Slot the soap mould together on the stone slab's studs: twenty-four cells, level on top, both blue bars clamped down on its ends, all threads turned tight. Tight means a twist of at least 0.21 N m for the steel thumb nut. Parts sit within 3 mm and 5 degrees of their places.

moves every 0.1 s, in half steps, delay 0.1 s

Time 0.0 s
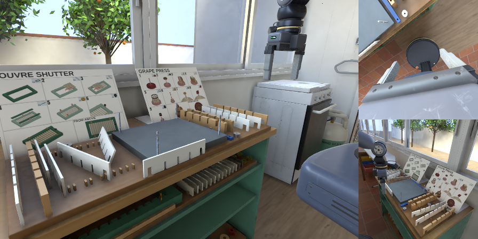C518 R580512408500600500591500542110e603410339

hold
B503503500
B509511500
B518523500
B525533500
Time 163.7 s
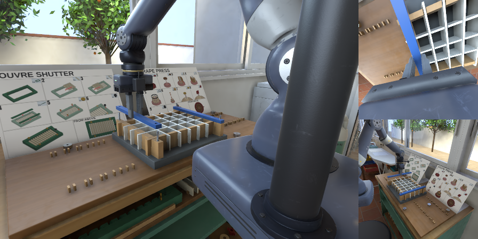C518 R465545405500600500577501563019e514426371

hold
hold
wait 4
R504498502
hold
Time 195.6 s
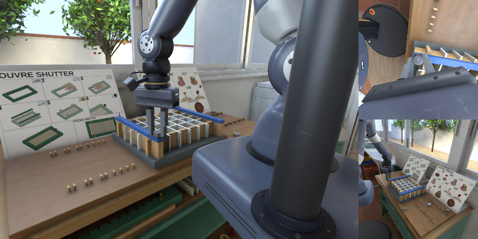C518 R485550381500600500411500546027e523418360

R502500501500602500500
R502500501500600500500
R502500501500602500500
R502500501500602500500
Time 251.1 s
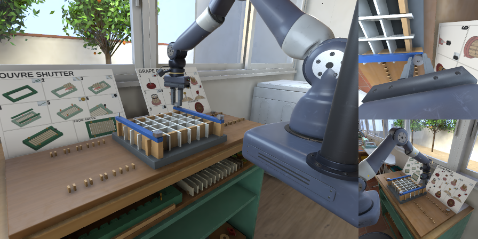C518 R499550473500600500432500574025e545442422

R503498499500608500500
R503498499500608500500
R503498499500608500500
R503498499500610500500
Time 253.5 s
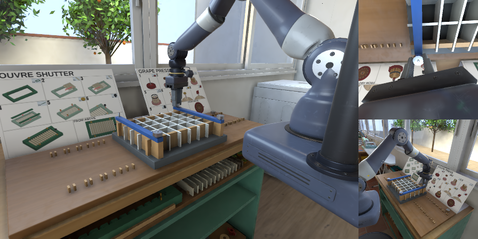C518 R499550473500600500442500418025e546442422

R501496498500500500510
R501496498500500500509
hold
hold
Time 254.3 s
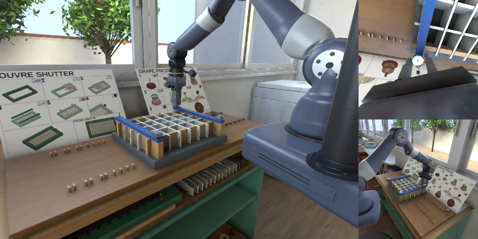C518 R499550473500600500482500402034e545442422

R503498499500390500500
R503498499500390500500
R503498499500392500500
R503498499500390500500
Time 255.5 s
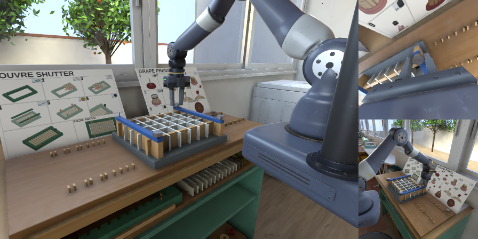C518 R499550473500600500582500558034e545442422

R503498499500390500500
R503498499500390500500
R503498499500392500500
R503498499500392500500
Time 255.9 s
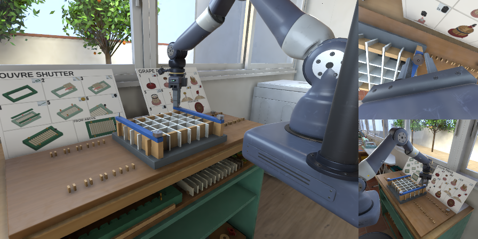C518 R499550473500600500503500600034e546442422

R503498499500392500500
R501498498500390500500
R501498498500392500500
R503498499500390500500
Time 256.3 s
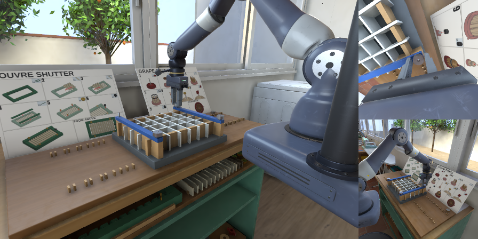C518 R499550473500600500437500577034e546442422

R503498499500390500500
R503498499500392500500
R503498499500390500500
R503498499500392500500
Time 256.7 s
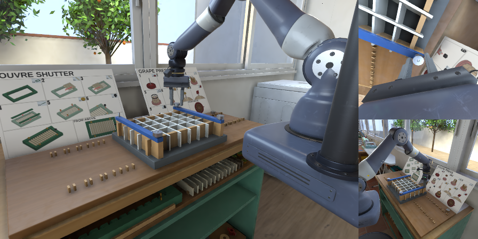C518 R499550473500600500400500505034e546442422

R503498499500418500500
R501498498500460500500
R501500498500490500500
hold
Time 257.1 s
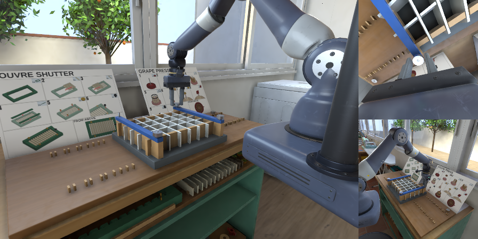C518 R499550473500600500409500458034e546442422

R502498501
R503498499500500500466
R503498499
hold
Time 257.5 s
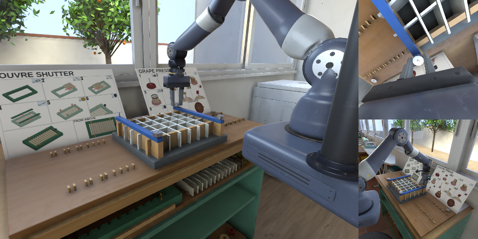C518 R499550473500600500409500458028e545442422

hold
R501498498502524501500
R501498498502568501500
R503498499500600500500
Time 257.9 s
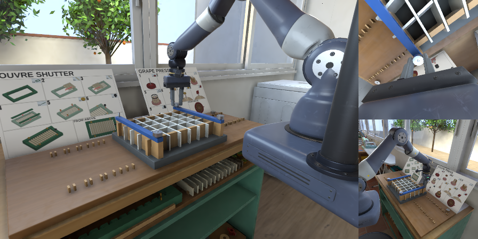C518 R499550473500600501402500480027e545442422

R503498499500608500500
R503498499500610500500
R503498499502608501500
R503498499502610501500
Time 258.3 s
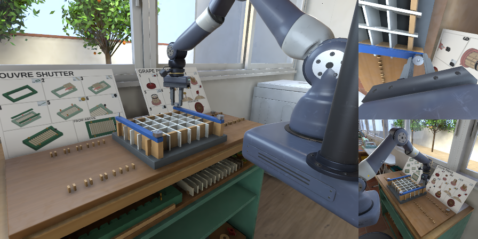C518 R499550473500600500419500558027e545442422

R501498498500608500500
R501498498499610502500
R503498499501610503500
R503498499502610501500
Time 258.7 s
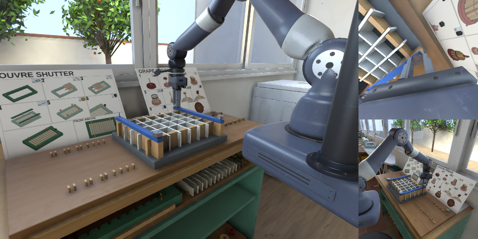C518 R499550473500600500487500599027e545442422

R503498499500610500500
R501498498500610500500
R501498498500610500500
R501498498500608500500
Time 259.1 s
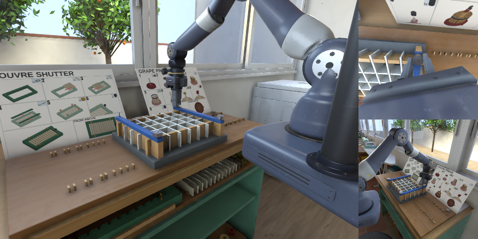C518 R499550473500600500556500583027e545442422

R501498498502608501500
R501496498502608501500
R501496498500610500500
R501496498500608500500
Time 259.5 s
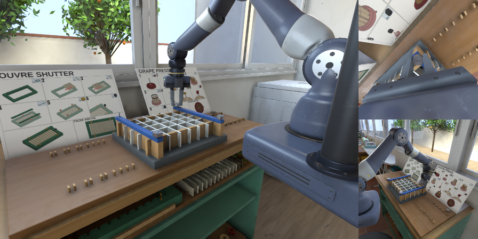C518 R499550473500600500600500506027e546442422

R501496498500610500500
R501496498502610501500
R501496498502608501500
R501496498500610500500
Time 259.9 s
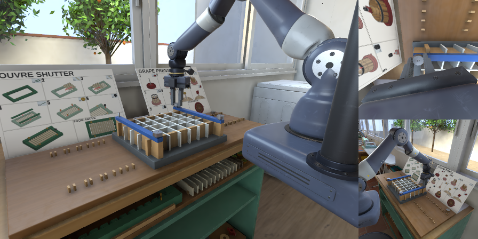C518 R499550473500600500578500438027e546442422

R501496498500608500500
R501496498502610501500
R501496498502610501500
R501496498502610501500
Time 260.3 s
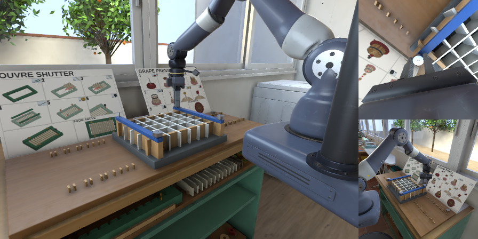C518 R499550473500600500497500400027e545442422

R501496498502608501500
R501496498502582501500
R501496498502540501500
hold
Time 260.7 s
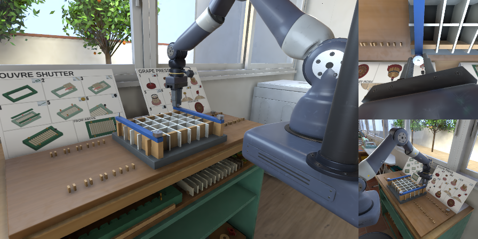C518 R499550473500600500443500418027e545442422

hold
R501496498500498500510
R501496498500498500507
hold
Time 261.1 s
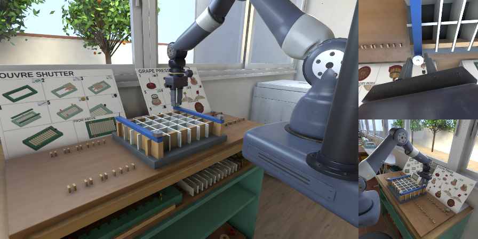C518 R498550473500600500442500418034e545442422

hold
R503498499502492501500
R503498499500454500500
R503498499500414500500
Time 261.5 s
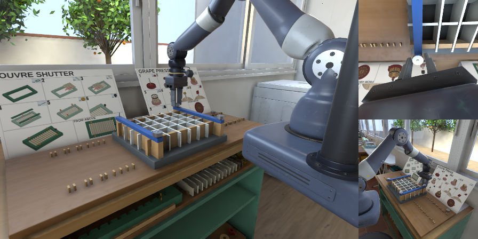C518 R499550473500600500456500410034e545442422

R503498499500396500500
R503498499500392500500
R503498499500390500500
R503498499500392500500
